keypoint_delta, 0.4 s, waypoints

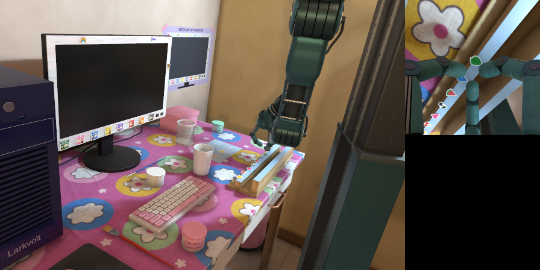R 313 480 1168, 4 100 5, 89 -1 -46, 21, tips 0 -19 136, 16 9 136, -16 9 137. Base. Camera 548, 4 36 93, 99 -11 0

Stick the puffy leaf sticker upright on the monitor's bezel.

R510521507492501490489502486i500500500m500501500 B500500500
